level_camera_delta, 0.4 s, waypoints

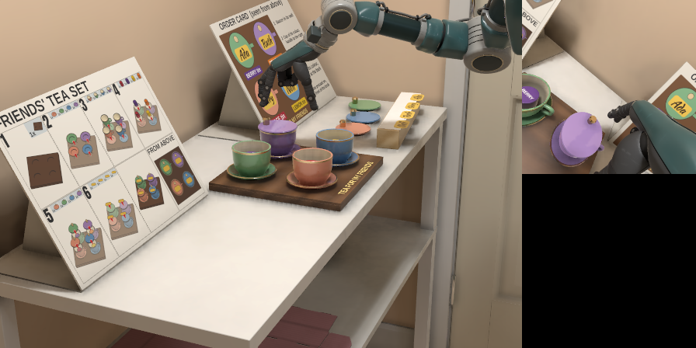R 50 526 1763, 1 100 0, -93 1 37, 96, tips 15 -10 124, 23 103 125, 7 103 125, -10 40 66, -22 39 59. Base. Camera 1433, -1 36 93, 100 2 0

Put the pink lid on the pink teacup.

R600529610501528500499t500500500i500501500m500499500r500500500l500500500 B500500500
